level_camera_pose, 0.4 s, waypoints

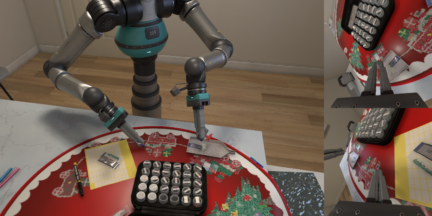R -84 666 675, 70 65 -31, -72 66 -24, 0. L 127 610 648, 8 80 -60, -45 56 69, 7. Camera 694, 0 61 79, 100 1 0
R479667419570565469428566476000 L532652412508580440455556569007

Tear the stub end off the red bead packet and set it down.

R479666419570565469428566476002 L542655412510567427464571560005
